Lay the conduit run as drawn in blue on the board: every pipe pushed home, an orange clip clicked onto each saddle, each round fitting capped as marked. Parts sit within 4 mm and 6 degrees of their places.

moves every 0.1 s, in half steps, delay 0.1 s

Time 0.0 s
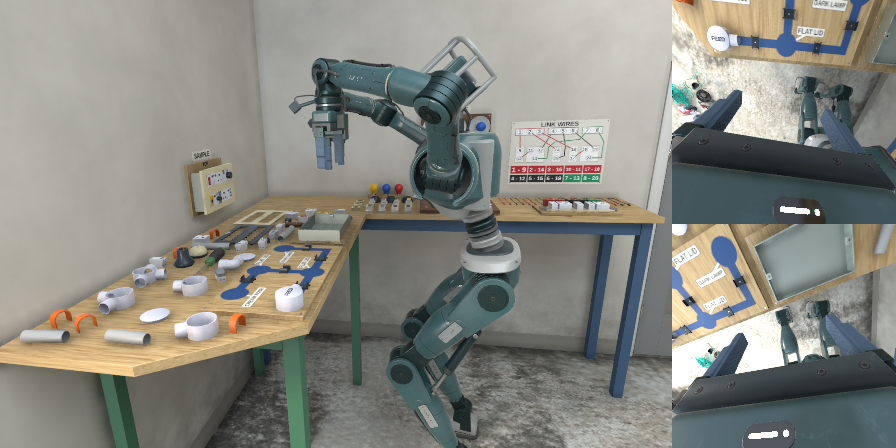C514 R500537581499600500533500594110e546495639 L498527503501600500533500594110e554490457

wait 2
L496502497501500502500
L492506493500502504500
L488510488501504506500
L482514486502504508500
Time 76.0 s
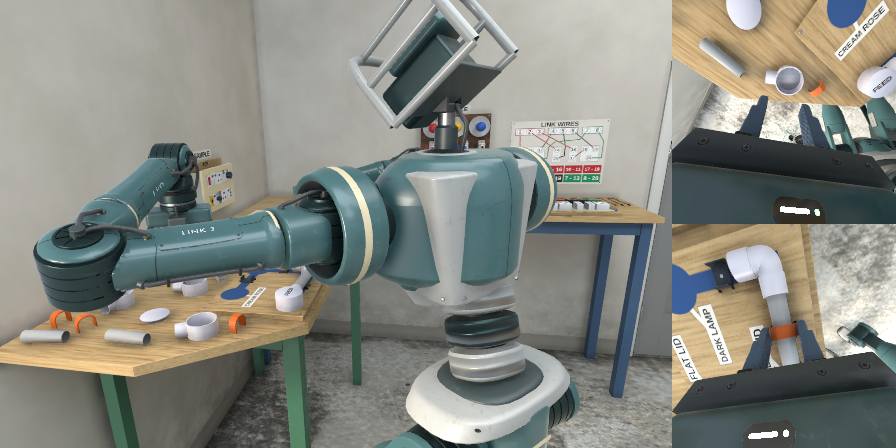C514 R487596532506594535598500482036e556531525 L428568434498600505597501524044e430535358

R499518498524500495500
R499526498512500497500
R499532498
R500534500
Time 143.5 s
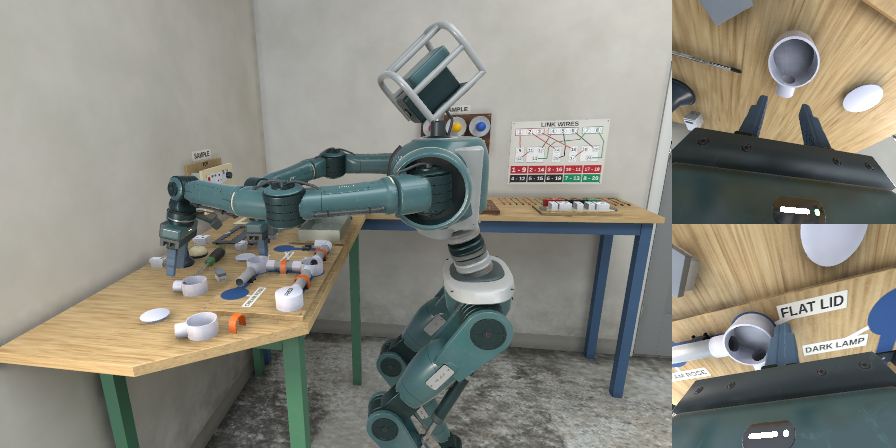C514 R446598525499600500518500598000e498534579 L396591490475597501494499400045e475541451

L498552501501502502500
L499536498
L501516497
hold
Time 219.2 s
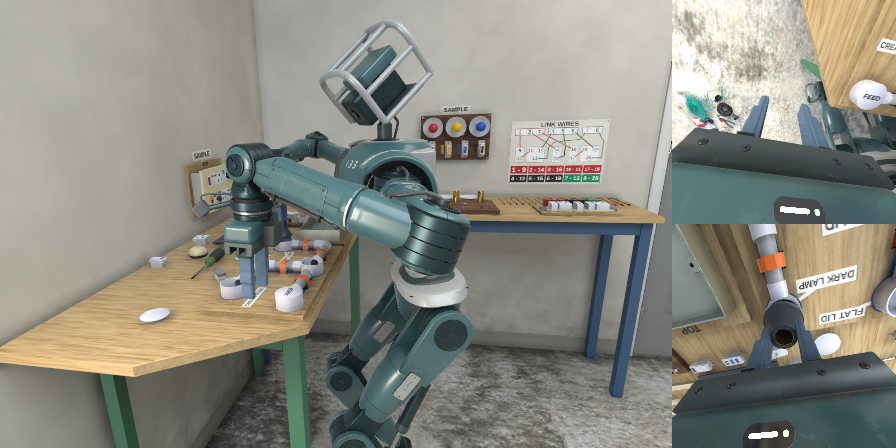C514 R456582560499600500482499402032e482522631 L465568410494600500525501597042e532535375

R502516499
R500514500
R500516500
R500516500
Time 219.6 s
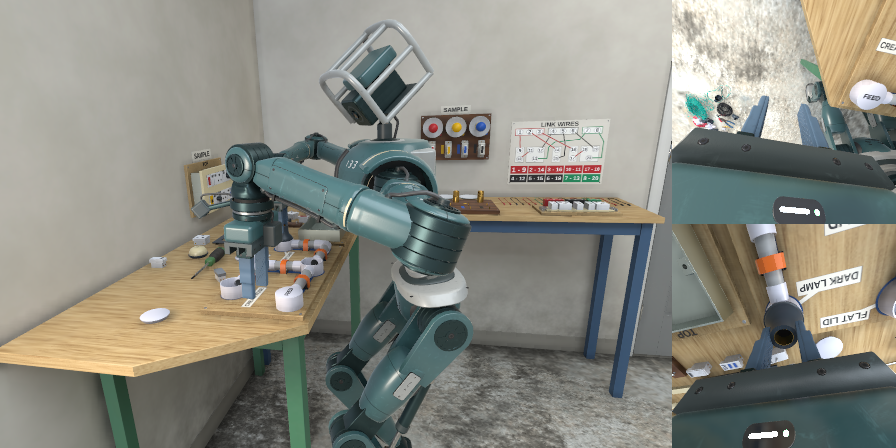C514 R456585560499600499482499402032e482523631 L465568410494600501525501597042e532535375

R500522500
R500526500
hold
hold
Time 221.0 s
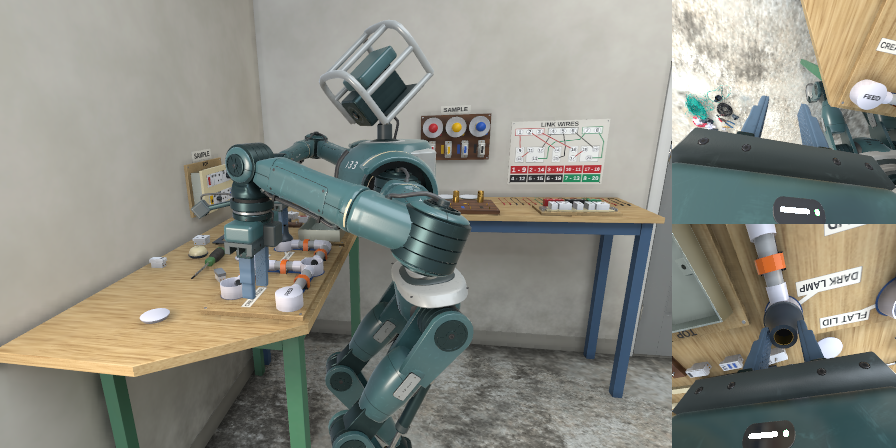C514 R456586560499600500482500402045e482523631 L465568410494600500525501597042e532535375

hold
hold
R500484500
R497468499500502500500
R488456495500508500500
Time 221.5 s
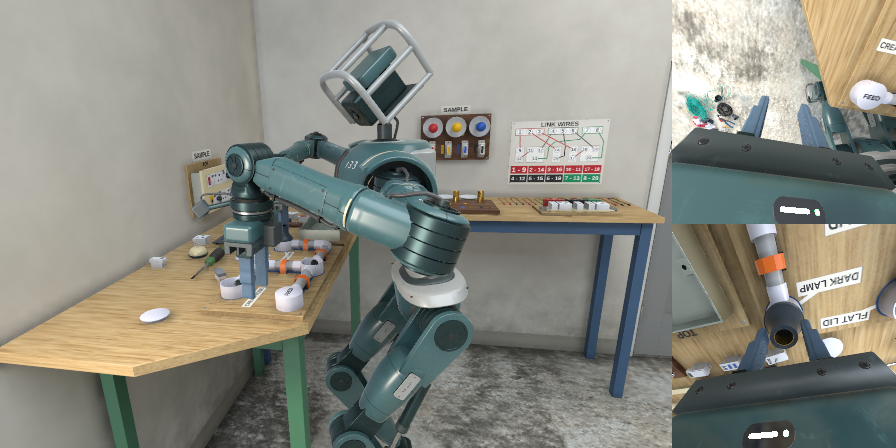C514 R456583560499600500482500402046e482522631 L465568410494600500525501597042e532535375

R473456486500518500500
R444468472500538500500
R416482461500556500531
R405498455500562500500
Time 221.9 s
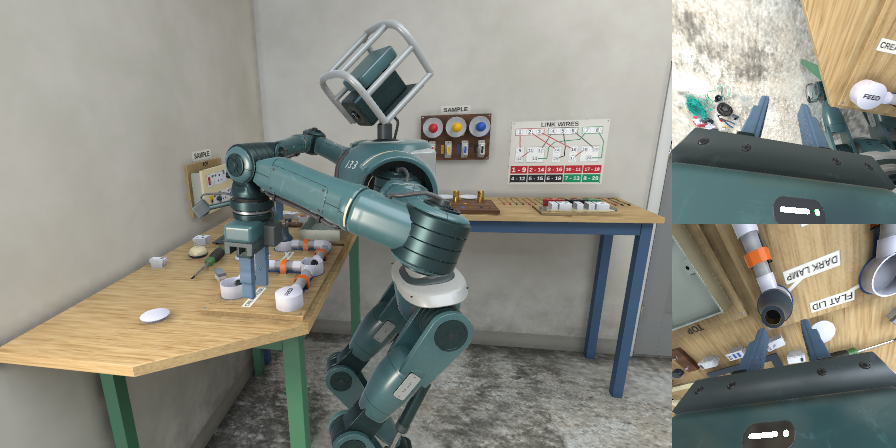C514 R447575556499600500462500408046e475517624 L465568410494600500525501597042e532535375

R405510455498562501500e442484437
R424536464498552501500
R445556474500536500500
R471558487500520500500
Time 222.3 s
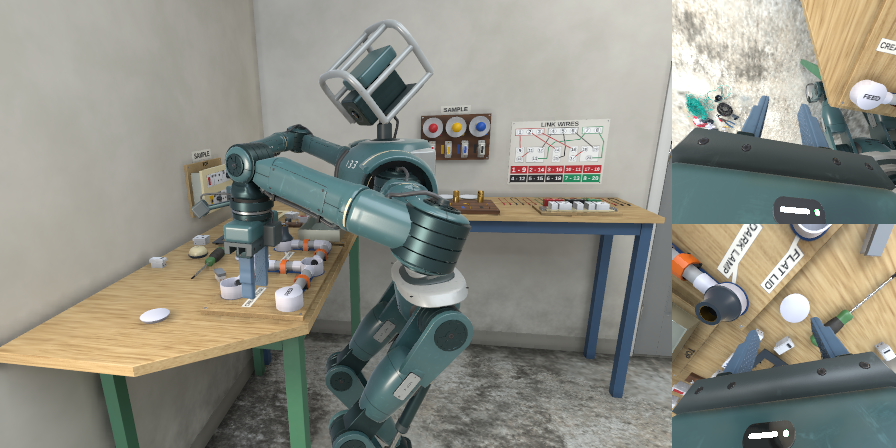C514 R429580547500600499428500431077e464517612 L465568410494600500525501597042e532535375

R491540495
R500522500
hold
hold
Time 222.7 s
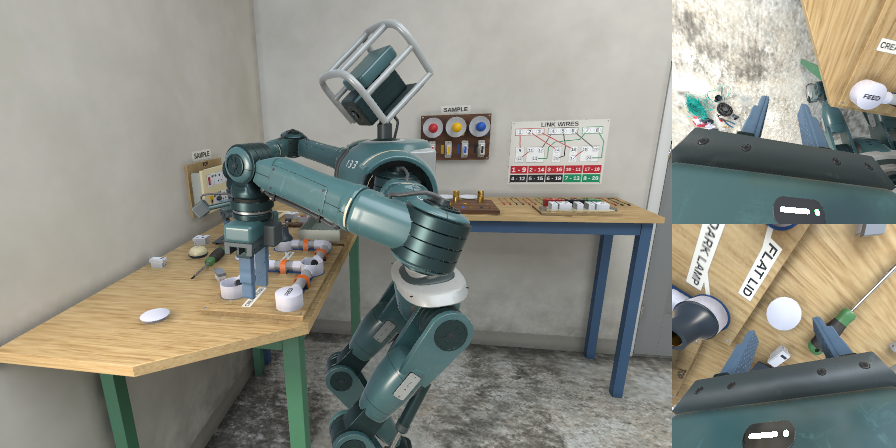C514 R427587546500600499424500435077e462519611 L465568410494600500525501597042e532535375

hold
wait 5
R501500502
hold
hold
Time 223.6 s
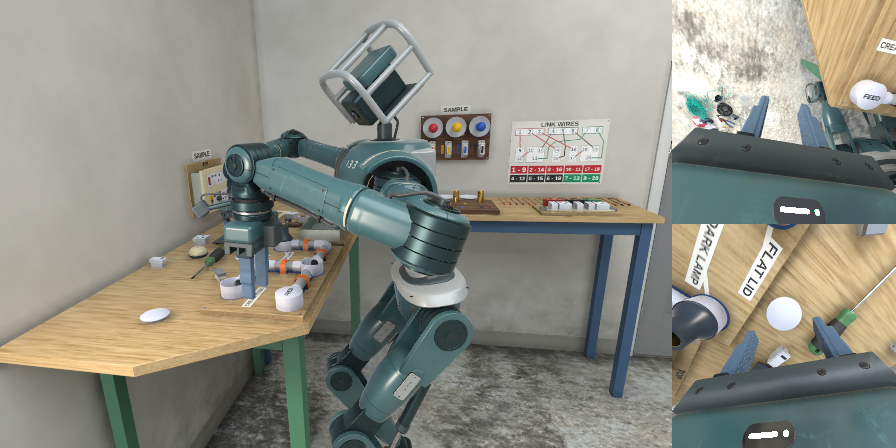C514 R427587546500600499424499435077e463519612 L465568410494600500525501597042e532535375

hold
R502514499
R500532500
R500552500
R500560500501500502500
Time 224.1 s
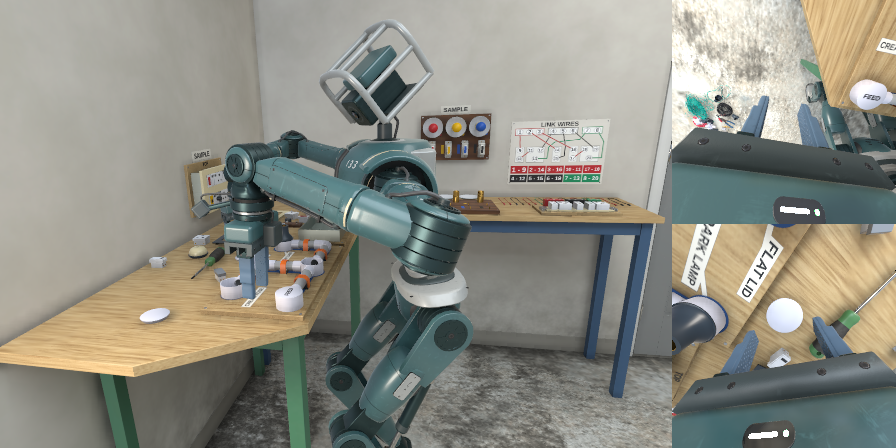C514 R427592546500600499424500435077e462522611 L465568410494600500525501597042e532535375

R500550500
R500534500
R500516500
hold
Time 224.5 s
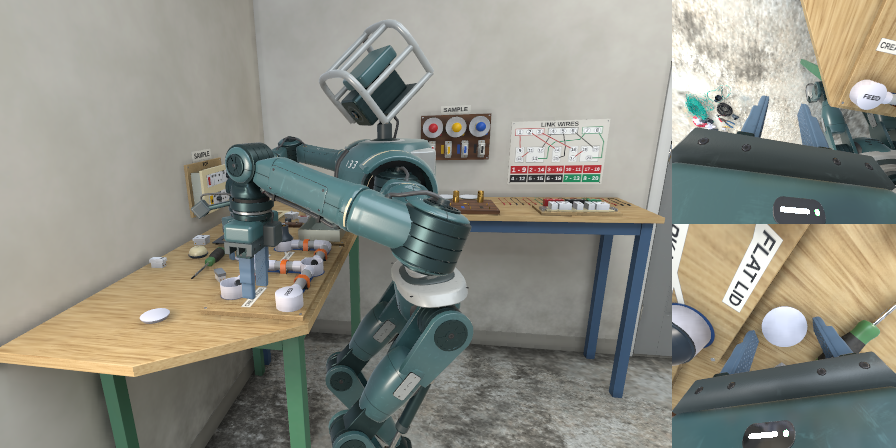C514 R427601546499600500424499435077e460525611 L465568410494600500525501597042e532535375

hold
R500500500500500500460
R500500500500500500460
R500500500500500500460
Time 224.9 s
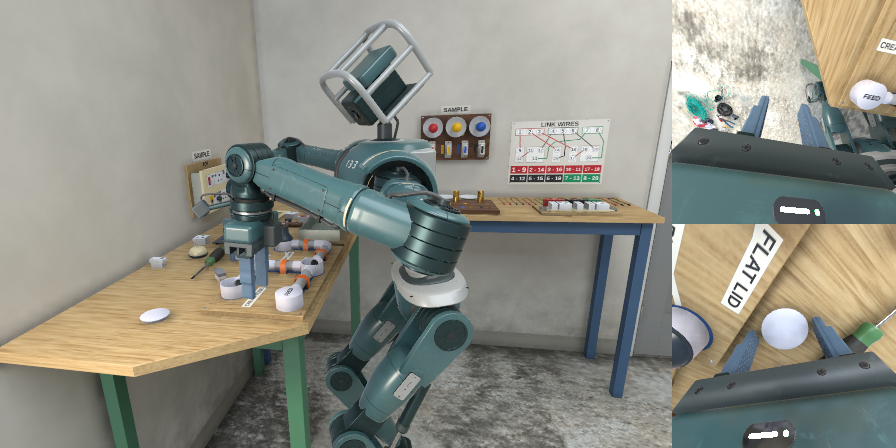C514 R427602546499600500424499435067e460525611 L465568410494600500525501597042e532535375

R500500500500500500460
R500500500500500500490
R500500500500500500490
R500500500500500500490
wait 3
R500484500
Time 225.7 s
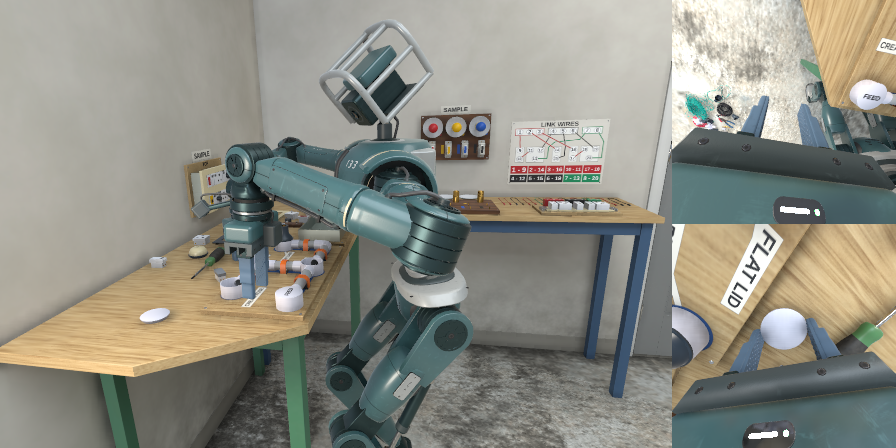C514 R427602546499600500424499435060e460525611 L465568410494600500525501597042e532535375

R502464499500498500500
R510440493500492500500
R523424484500484500500e509462500
R546434466500466500500e505462493
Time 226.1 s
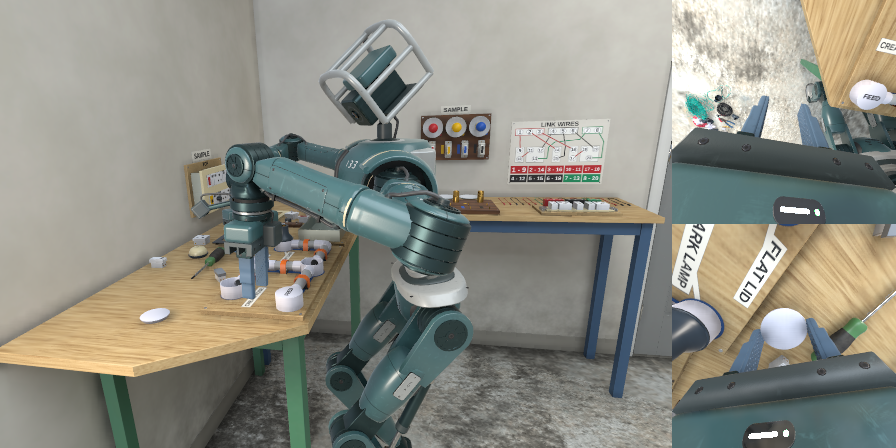C514 R429590545499600500428499430060e462520611 L465568410494600500525501597042e532535375

R568454451500450500500
R579478443502440499500
R584490439500436500500
R584498439499436498500
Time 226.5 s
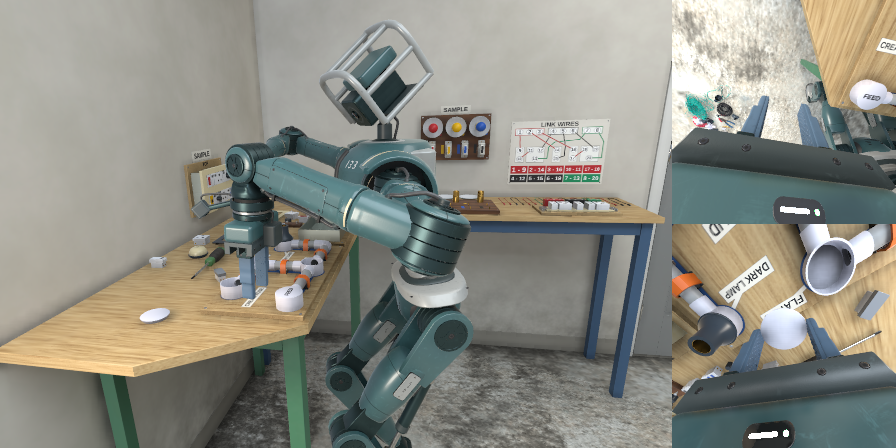C514 R446583533498600500463499407060e460515606 L465568410494600500525501597042e532535375

R584500439499436498500
R584502439499436498500
R586502438499436498500e473488431
R584502439499438498500
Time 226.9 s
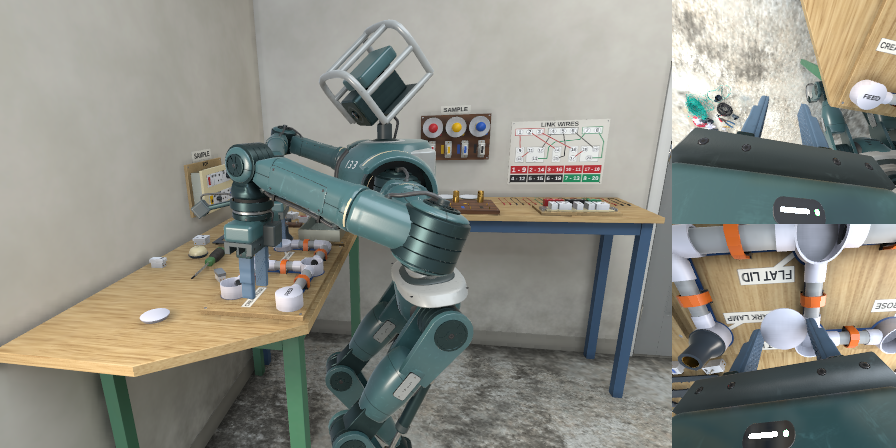C514 R464584520500600499510499401060e454514594 L465568410494600500525501597042e532535375

R584502439500438500500
R579506443500440500500
R569510451499446498500
R542520468499468498500
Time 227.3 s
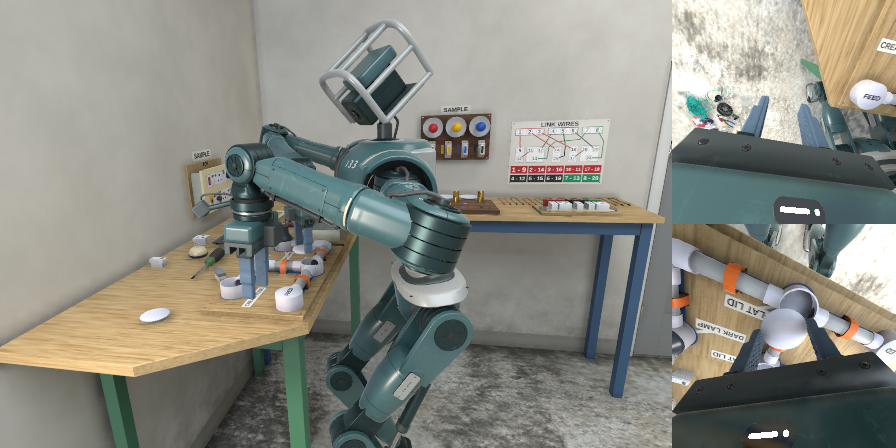C514 R481585508500600499552500415060e450513575 L465568410495600500525501597042e532535375

R514526489
R502518499
R498506501500500500500
hold
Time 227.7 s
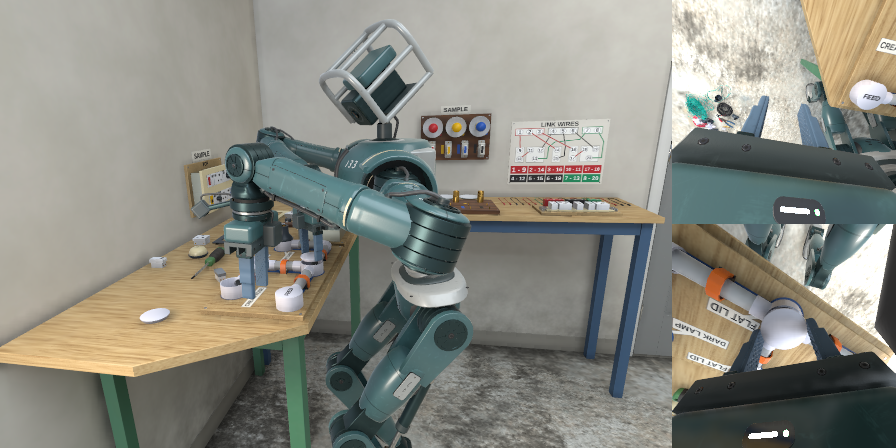C514 R483588507500600499556499417060e449515572 L465568410494600500525501597042e532535375

hold
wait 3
R500506500
R500512500
R500514500
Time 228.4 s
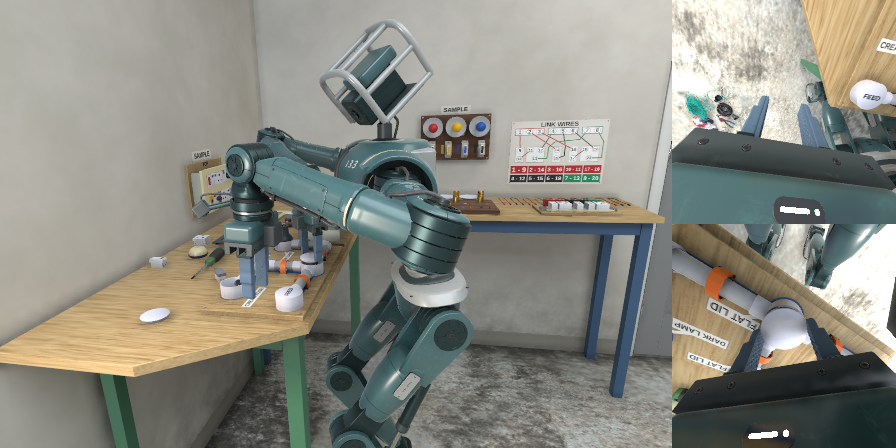C514 R483590507500600499556499417060e449516571 L465568410494600500525501597042e532535375

R500514500
R500510500
R500506500
hold
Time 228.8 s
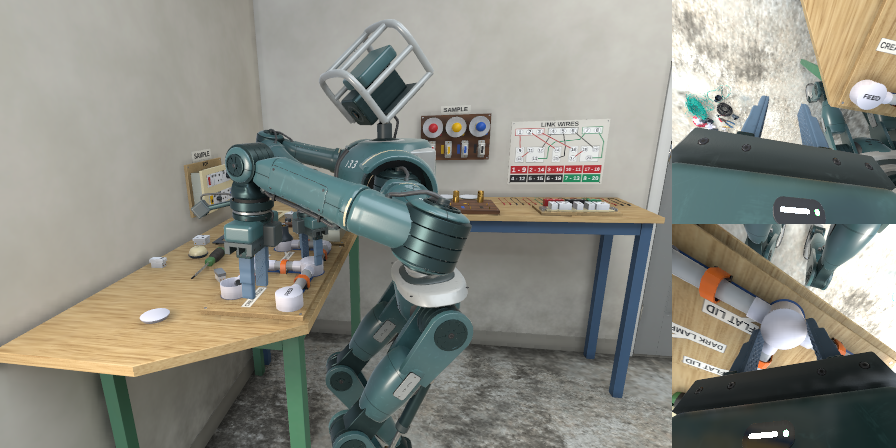C514 R483592507500600499556499417060e449517571 L465568410494600500525501597042e532535375

hold
hold
R500502500500500500510
R500502500500500500508
hold
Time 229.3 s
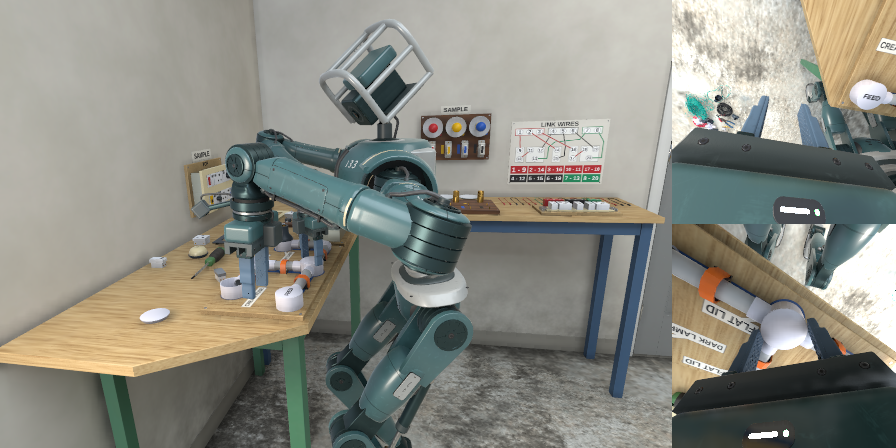C514 R483592507500600499556499417068e449517571 L465568410494600500525501597042e532535375

hold
R500496500
R500486500
R500484500
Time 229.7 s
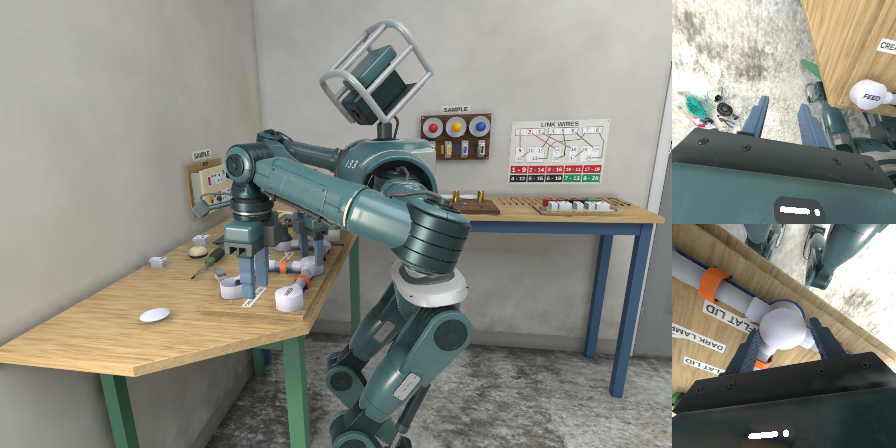C514 R483591507500600499556499417068e449516571 L465568410494600500525501597042e532535375

hold
hold
R500500500500500500474
hold
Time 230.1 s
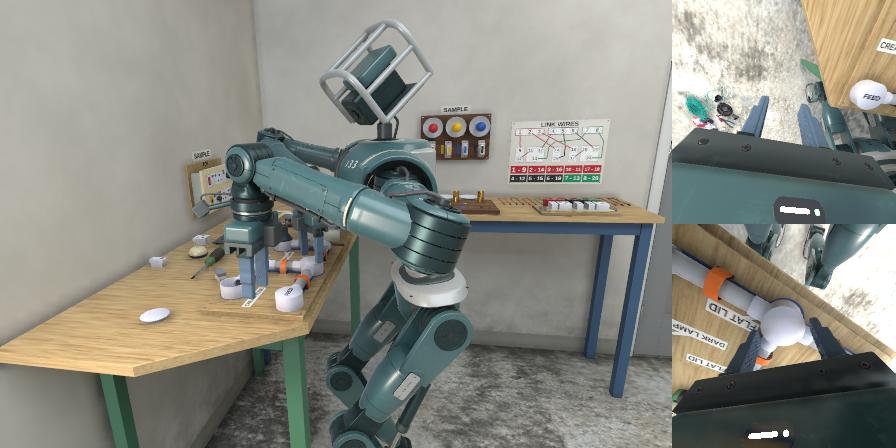C514 R483590507500600499556499417063e449516571 L465568410494600500525501597042e532535375

hold
hold
hold
hold
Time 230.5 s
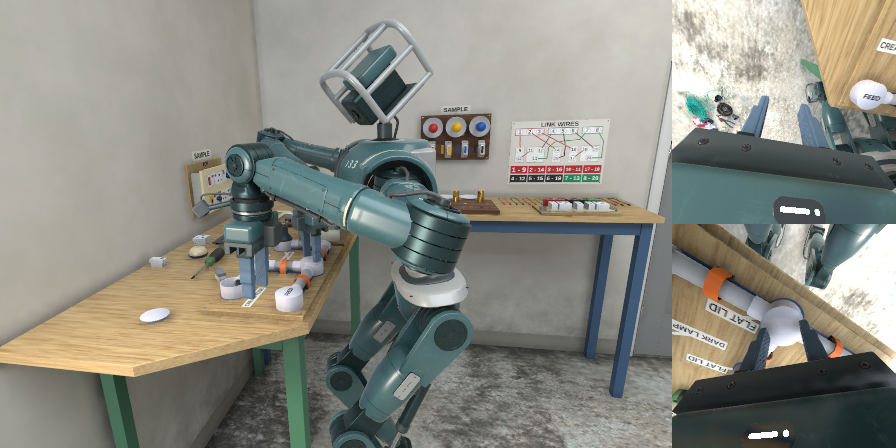C514 R483590507500600499556499417042e449516571 L465568410494600500525501597042e532535375

R500502500
R500504500
R500508500
R500512500
R500516500
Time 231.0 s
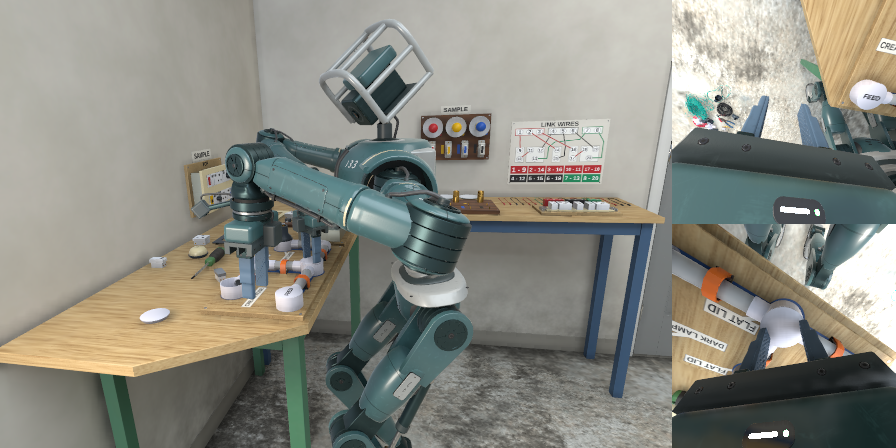C514 R483591507500600499556499417042e449516571 L465568410494600500525501597042e532535375

R500518500
R500522500
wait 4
R500514500
R500506500
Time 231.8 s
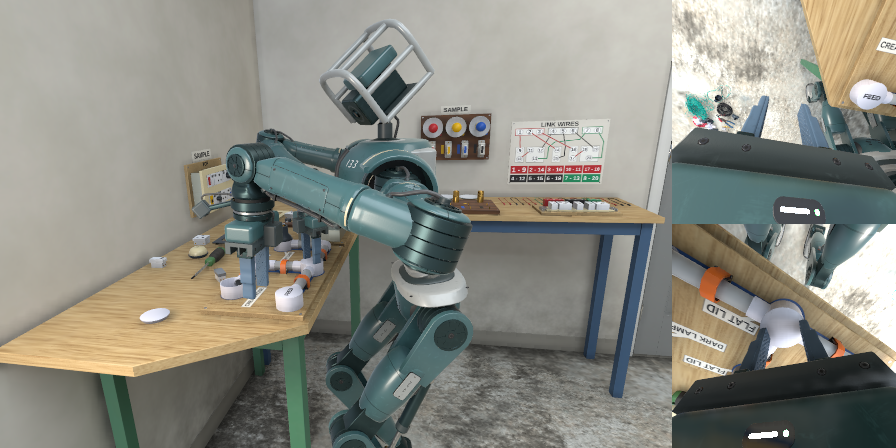C514 R483591507500600499556500417042e449517571 L465568410494600500525501597042e532535375

R500500500
R500496500
hold
hold
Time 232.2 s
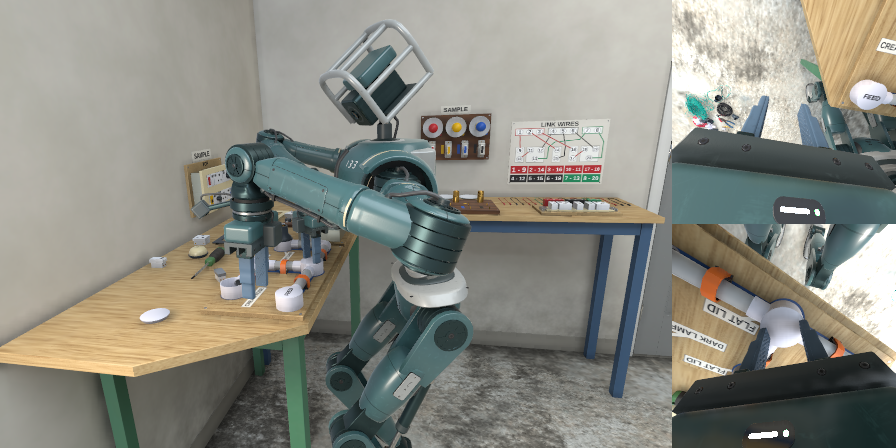C514 R483591507500600499556499417042e449517571 L465568410494600500525501597042e532535375

hold
R499484507500494500500 L487500509500494500535
R495470518500484500500 L469500519500488500500
R485466543500460500500e512484561 L444500536499480498500
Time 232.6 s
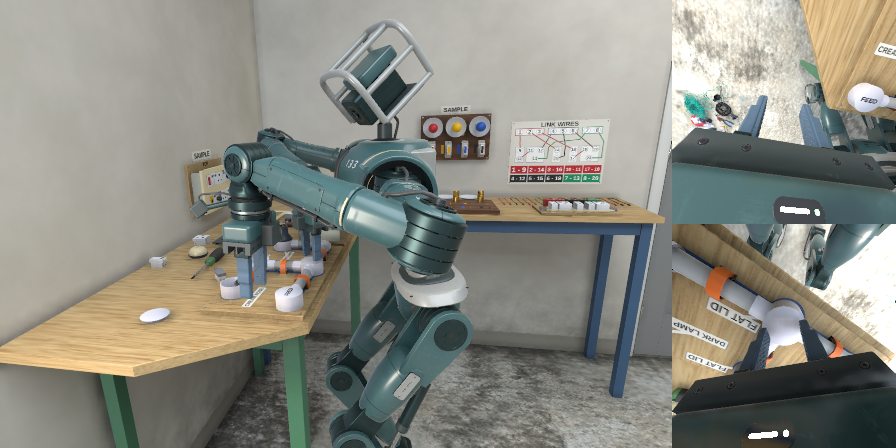C514 R482587508500600499561500421042e449515574 L462568412494600500521501598055e528534375

R478470569501440497500 L425502548499470498500
R473474582501428497500 L416502556499466498500
R474480584502424499500 L413500558499466498500
R474484584504424500500 L412500556502466499500
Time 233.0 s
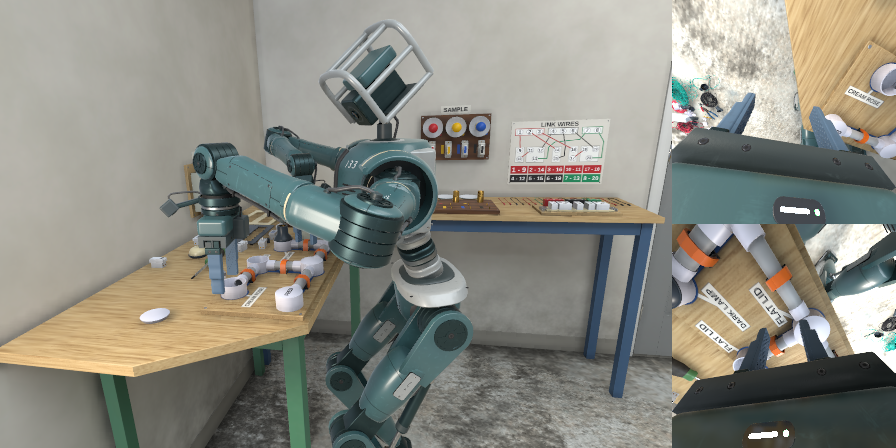C514 R477581524501600500591499459042e454516596 L445568423496600499497501600077e506532380

R472486585504424500500 L412500556502466499500
R472486585502422499500 L410500557500466500500e409488551
R472486585502422499500 L411500559500464500500e414484557
R473484587502424499500 L413500558500464500500
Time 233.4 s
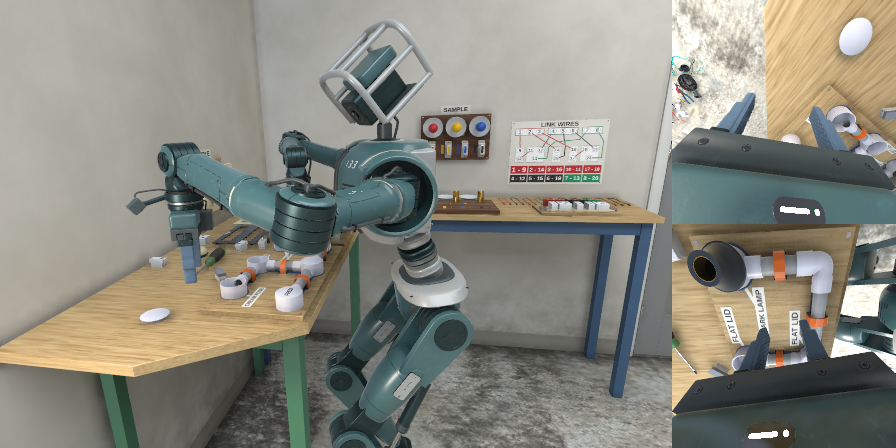C514 R471578543500600501599500515042e466521617 L426568436498600499472501596077e486530391

R472486585504424500500e574516575 L412500556500466500500
R472486585503422501500 L412502556502466499500
R472484583503422501500 L412508556502466499500
R472486583503424501500 L417526554500468500500
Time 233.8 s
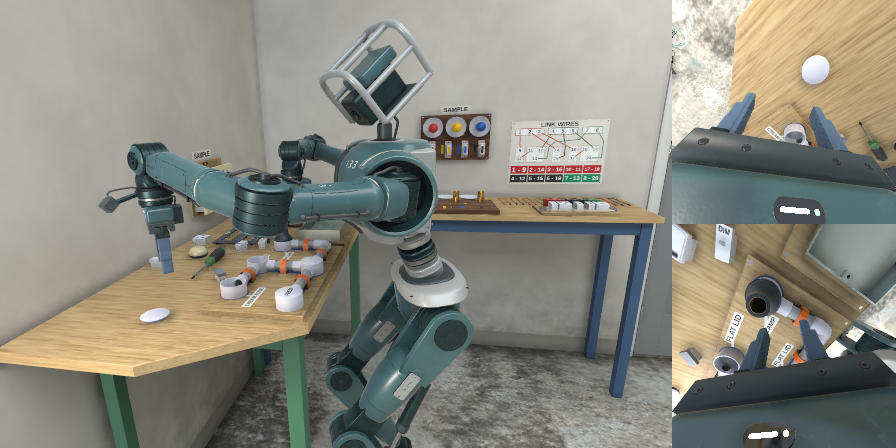C514 R465575561498600502576500565042e484526633 L407569448500600499448501585077e469528407

R473486582503424501500 L427544547500472500500
R473486582501422502500 L453568527501482502500
R473486582501422502500 L478580511501492502500
R473484582501422502500 L496568500
